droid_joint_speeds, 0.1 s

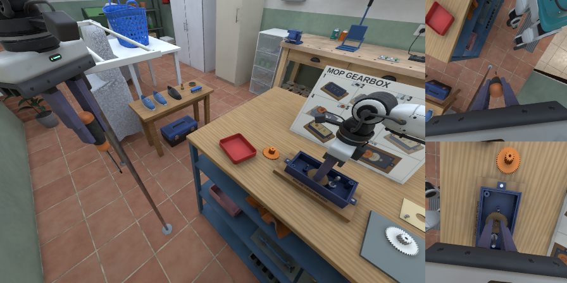R joints 84 60 -92 95 -93 83 -10, 475 -346 911, 0 0 -100, 71 -70 0, 19. L joints 122 56 -97 106 -67 103 131, 409 270 1139, 0 0 -100, -98 18 0, 29. Torso joints 398. Camera 152 3 1371, 71 2 -70, 3 -100 0

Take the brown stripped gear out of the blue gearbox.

[0.12, 0.02, 0.08, 0.03, 0.08, 0.18, 0.00, 0.99, 0.00, -0.01, 0.00, 0.00, 0.00, 0.00, 0.00, 1.00, 0.000]
